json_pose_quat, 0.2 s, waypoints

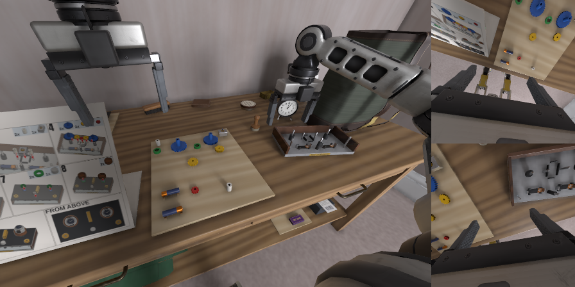R 420 -420 936, 0 0 -100, -26 -97 0, 110. L 403 5 1058, 0 0 -100, 0 -100 0, 110. Base. Head -24 38. Camera 119 -35 1177, 72 -32 -62, -41 -91 0
{"right": {"position": [0.420, -0.420, 0.936], "rotation": [0.000, -0.991, 0.130, 0.002], "gripper": 0.110}, "left": {"position": [0.403, 0.005, 1.058], "rotation": [0.000, 1.000, 0.000, 0.000], "gripper": 0.110}, "base": [0.000, 0.000, 0.000], "head": [-0.417, 0.664]}

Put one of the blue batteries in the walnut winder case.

{"right": {"position": [0.444, -0.441, 0.926], "rotation": [0.003, -0.991, 0.130, -0.001], "gripper": 0.070}, "left": {"position": [0.404, 0.005, 1.058]}, "base": [0.000, 0.000, 0.001], "head": [-0.409, 0.664]}
